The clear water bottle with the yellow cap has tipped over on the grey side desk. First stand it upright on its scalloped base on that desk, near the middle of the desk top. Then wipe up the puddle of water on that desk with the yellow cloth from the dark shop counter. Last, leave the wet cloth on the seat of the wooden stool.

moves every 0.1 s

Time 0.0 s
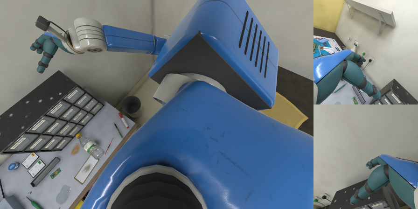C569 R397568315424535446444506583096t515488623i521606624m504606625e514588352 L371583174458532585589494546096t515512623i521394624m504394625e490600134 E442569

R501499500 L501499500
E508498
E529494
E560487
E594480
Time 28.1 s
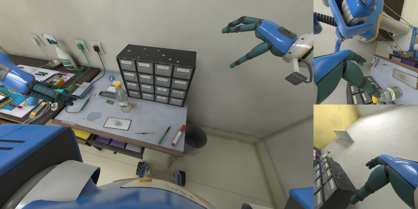C551 R554539343449564557457423548096t515488623i521606624m504606625e632528235 L417560302528586542416500554095t515508624i521398626m504399626e363560234 E509551

E365469
E345464
E331460
E325459
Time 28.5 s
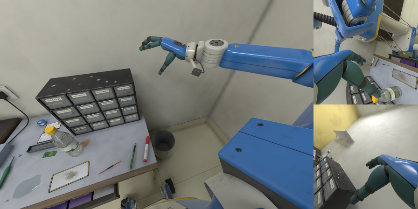C543 R481542354426564518438423516096t515488623i521606624m504606625e605531307 L389563243499587550400500498095t515508624i521398626m504399626e383562156 E475543

L501499500 E327459
E336462
E353465
E375471
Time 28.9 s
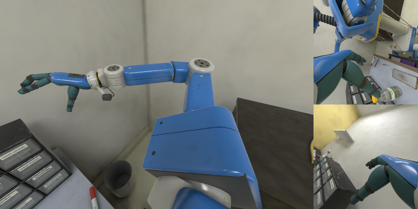C534 R403546312431564467442423472096t515488623i521606624m504606625e529535355 L404567168467587538424500435095t515508624i521398626m504399626e454566097 E435533

E403477
E435485
hold
hold
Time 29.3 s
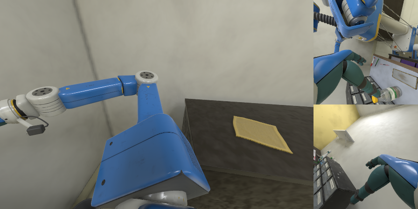C529 R380548275446564445455423455096t515488623i521606624m504606625e484537358 L429569140456587525451500413095t515508624i521398626m504399626e500568090 E415529

hold
hold
hold
hold
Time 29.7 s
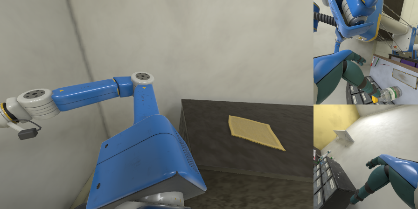C529 R379548272447564444455423454096t515488623i521606624m504606625e482537358 L430569139456587524452500412095t515508624i521398626m504399626e502568090 E414529

hold
E508500
E530499
E563498
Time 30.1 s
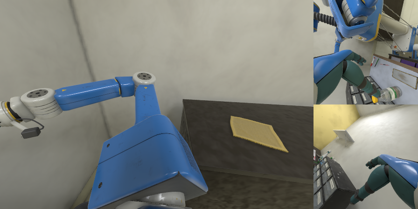C529 R380548274447564445455423454096t515488623i521606624m504606625e483537358 L429569139456587524451500413095t515508624i521398626m504399626e500568090 E415529

E598497
E625496
E639495
E637495
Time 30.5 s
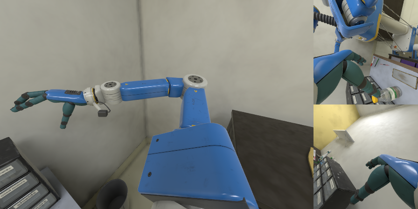C528 R414549322428564475439423479096t515488623i521606624m504606625e545538350 L398569179472587541417500444095t515508624i521398626m504399626e440569103 E441528

E620496
L501499499 E588497
hold
hold
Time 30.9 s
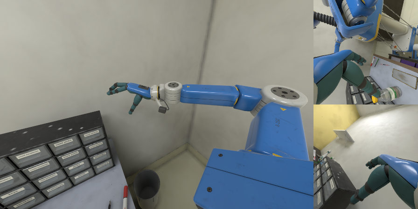C527 R462549348424564507436423507096t515488623i521606624m504606625e592538320 L388570225492587549401500483095t515508624i521398626m504399626e394569138 E466527

hold
hold
hold
hold
